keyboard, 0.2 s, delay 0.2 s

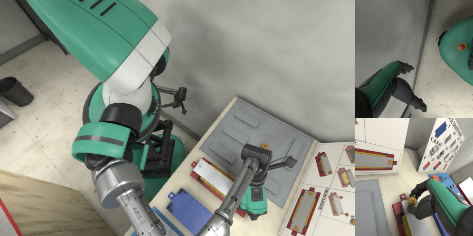R 224 660 48, 1 100 1, 5 1 -100, 19, tips 15 29 124, 24 63 125, 6 64 125, -10 43 55, -22 42 51. L -94 969 665, -80 60 9, -57 -69 -44, 96, tips 15 12 123, 21 -106 124, 4 -106 125, -13 -107 122, -28 -104 102. Base. Camera 1574, -3 86 51, 100 4 0

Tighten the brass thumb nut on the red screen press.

R> f1 w1 x15
